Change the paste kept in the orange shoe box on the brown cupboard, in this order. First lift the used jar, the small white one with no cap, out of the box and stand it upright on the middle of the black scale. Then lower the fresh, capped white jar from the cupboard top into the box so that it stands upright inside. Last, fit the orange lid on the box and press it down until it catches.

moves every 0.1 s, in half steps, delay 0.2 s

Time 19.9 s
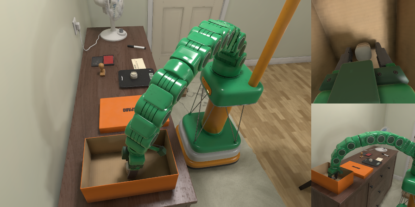C544 R483683342479598497484500599064e534586393

R511412501
R514408507
R504418520
R488434534499500502500
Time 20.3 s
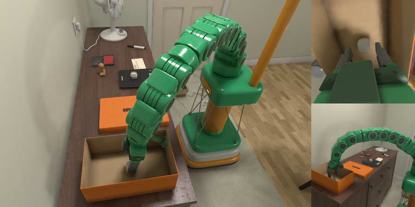C544 R485664343479598496484500599064e538575397

R467462555500500504500
R448484571500500504500
R437494581499500506500
R435498584501500507500
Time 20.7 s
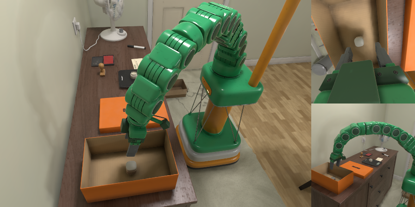C544 R479654353476597495484501599064e536566405

R433498583501500507500
R433502585501500507503
R434504586498500508500
R435508580498500508510
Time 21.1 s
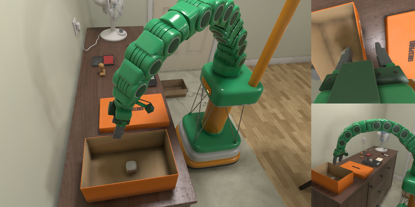C544 R464654372471596495483500599064e529562417

R439522582501500507500
R441534578501500507519
R440540575498500508500
R440544575498500508508
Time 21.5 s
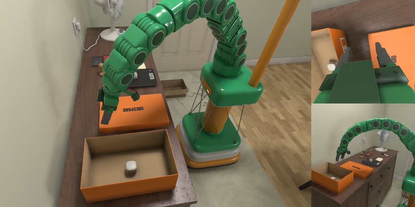C544 R450659389466594494483500599083e521563429

R446544572499500506500
R451540565499500506503
R461530548499500506500
R476518531
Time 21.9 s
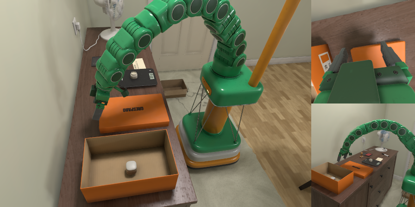C544 R438669405462592493483500599094e512569438

R487506514
R496502505
R500500500
hold
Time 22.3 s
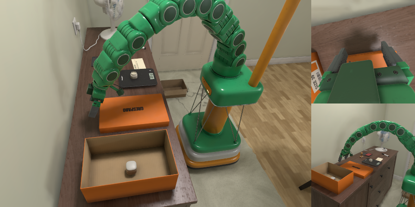C544 R435671409461592493483500599094e509571441

hold
hold
R496510500
R493522501
R491538500499500502500
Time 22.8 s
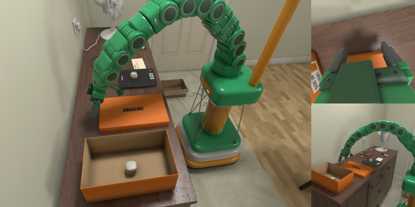C544 R434672409461592493483500599094e509571441

R494546499
R505542503
R518530504
R533516505
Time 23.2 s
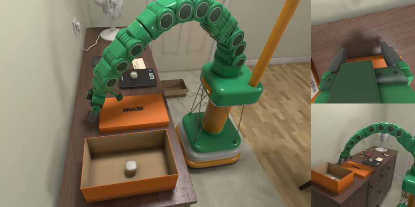C544 R434682409460591493483500599094e507577439

R549506508
R561502511
R562500510e538476500
R557500510e535478501
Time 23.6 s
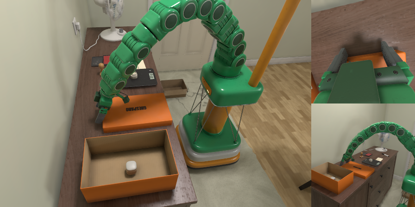C544 R443683411459591493483500599094e513574439

R549500508e529484499
R535502506e519490498
R517498501e510494498
R506498501e503498499
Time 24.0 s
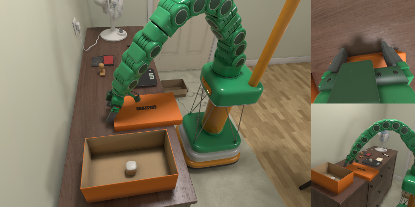C544 R454683413459591493483500599094e520570439

hold
hold
R500486500504500502500
R500470500507498503500
R507454499511496505500
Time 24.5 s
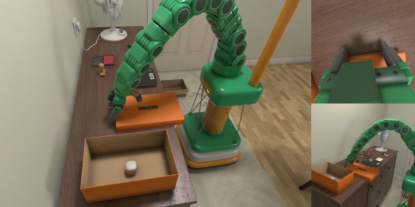C544 R454683413460591493483500599094e521570438

R521446499515494510497
R548454496523492513500
R575472496529490514495
R594484498532488516500
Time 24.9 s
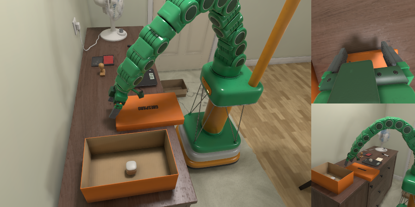C544 R457672412454589500480490597091e533563432

R602488496534488516497
R604490496534490516500e645524428
R604488496534490516497
R605488495534488516500
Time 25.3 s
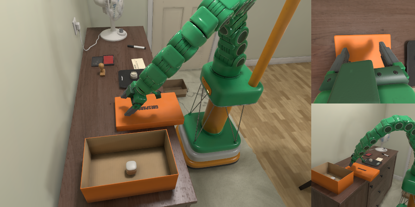C544 R480668412441579516474462589083e564566416

R605490495534488516496
R604488492534490516500
R605488493534490516497
R605488495534490516500
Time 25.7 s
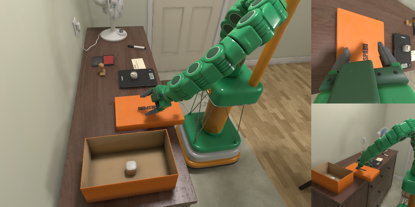C544 R502665410429565527473439574076e598575406

R596490495532490516500
R562494496522494510500e568522493
Re512496493
hold
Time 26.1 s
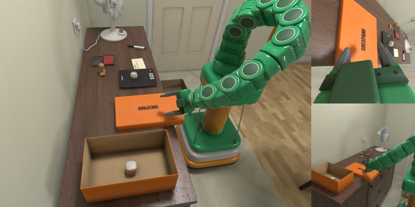C544 R521663409420550533476422558073e623584404

R512502499504502502500e499494493
R543502494516496508500
R570504487527490513500e579544489
R578512482532488517500e583556484
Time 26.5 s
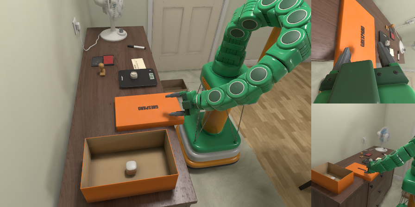C544 R525663409418545535477418553073e625584403

R574518480533488518500e576564481
R571520476533488518500e572572484
R566524478532488517500
R554534484532490517500
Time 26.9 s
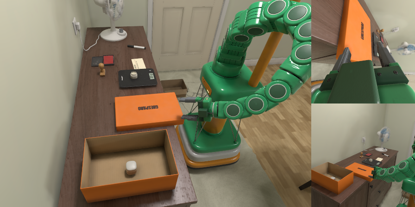C544 R539665405411528535484407533073e643598400

R539546488530490516500e532582480
R520560494527492513500e508586473
R506566496522492510500e497586479
R501552498514494507500e492566485
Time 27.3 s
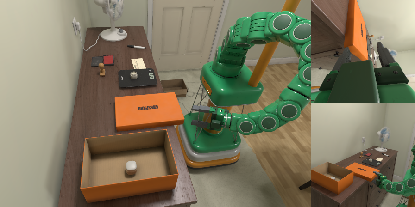C544 R550675402405507531496400508073e651616396

R499534502509496504500e491540487
R497514501
hold
hold
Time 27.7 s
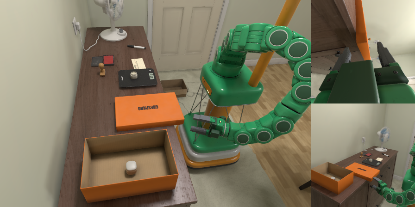C544 R550683401404500528500400500073e650626394

hold
R491500505500500500495
R480500508500502500490
R466500510
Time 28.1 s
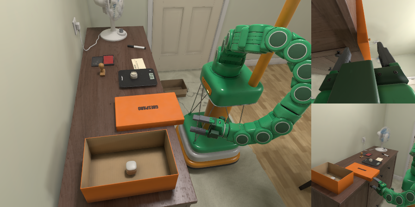C544 R549684402404500528500400500063e650626394

R459500511
R458500513e463502489
R462502511500500500500e461498484
R472502507e472500489
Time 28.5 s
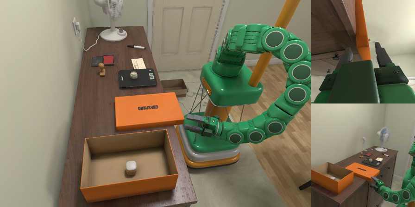C544 R541683404404500529500400500063e643627392

R485500504e487500496
R494500504
hold
R500500500500500500460
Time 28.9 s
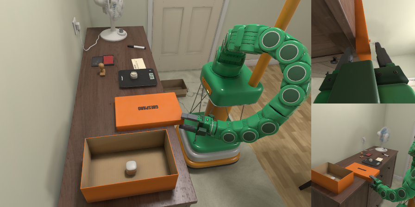C544 R537684405404500529500400500063e638627391

R500498500500500500460
R500498500500500500460
R500500500500500500461
hold
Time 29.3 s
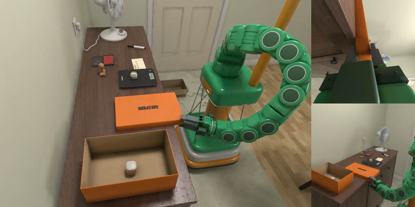C544 R537683405404500529500400500035e638627391

hold
R500498500
R500490500
R500476500
R499452497
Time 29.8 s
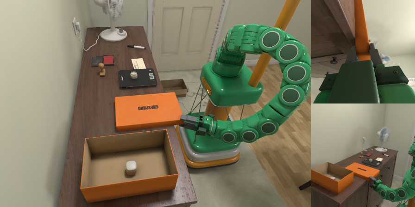C544 R537683405404500529500400500035e639626391

R499430493
R497416488
R496414485
R496430485499500502500
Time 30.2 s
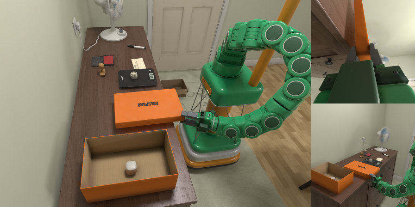C544 R537672404404501529499400500035e641614394

R498456490
R498478495e497482501
Re496492498
hold
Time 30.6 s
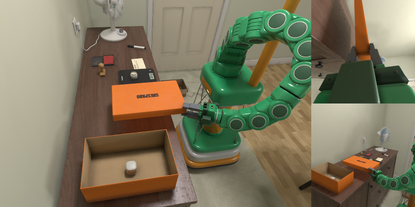C544 R536659402404501529499400501035e641605395

hold
R499484488
R494468475498500499500
R488450455
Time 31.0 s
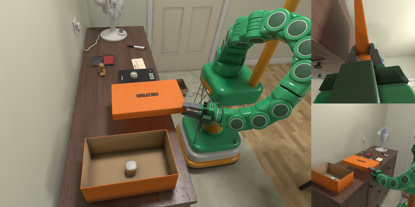C544 R536658400404501529499400500035e640604395

R483440434498498499500
R478444416496498498500
R474450406495498497500
R471462399495496497500
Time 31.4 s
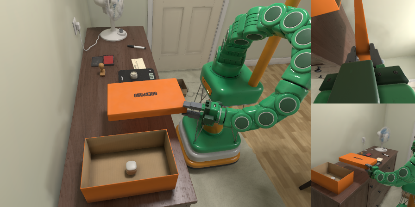C544 R532645384405504530497400503035e633592392

R470472397495496497500
R471482393495496497500
R470490390495496497500
R469492390495498497500
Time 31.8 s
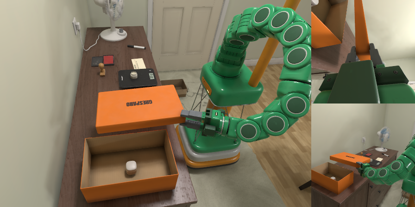C544 R527640364405508530493400507035e620587385

R469496390495496496500e436522449
R469496394495496497500
R471496399495496497500
R476496424e465530461
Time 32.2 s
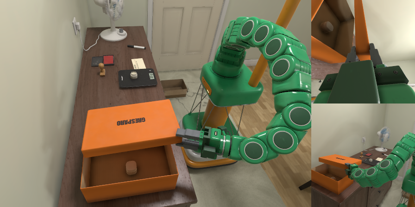C544 R521638341405513530490401512035e607593374

R485500448498496499500e483520472
R495498473e493510486
hold
hold
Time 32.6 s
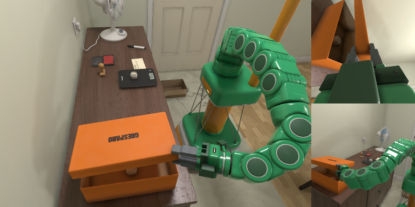C544 R517637329405515528488402514035e601597367

hold
R500502500
hold
R500502500
hold
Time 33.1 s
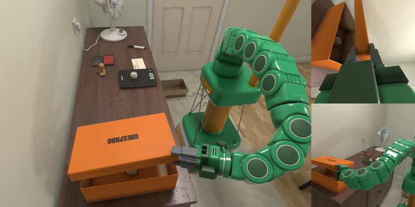C544 R517637329405515528488402514035e601597367

hold
hold
R500510500
R500520500
R499528502
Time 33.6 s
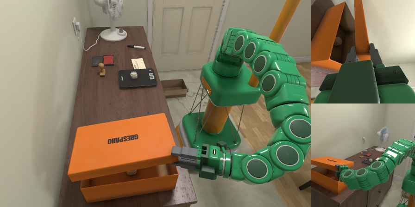C544 R517638329405515528488402514035e601598367

R499534502
R500532500
R502522501
R503510499
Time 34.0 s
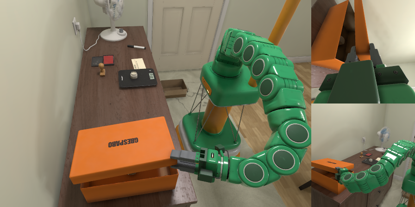C544 R517645329405515528488402513035e601603366

R506502496
R511500492
R513500491501500503500
R513500491
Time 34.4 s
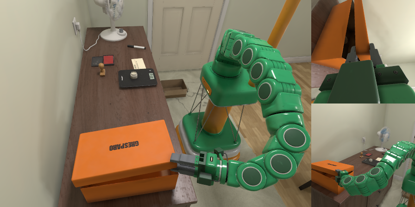C544 R518647328405515528488402513035e601605366

R511502492501500503500
R508506493503500504500
R507508495505500504500
R504510495505498504500
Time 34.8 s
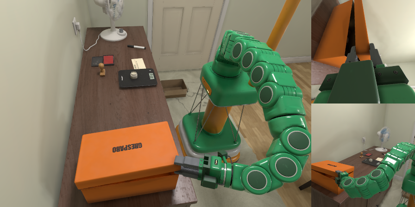C544 R521648326405513529490401512035e603608364

R504512497505498504500
R504512497505500504500
R504508497503500504500
R504506497
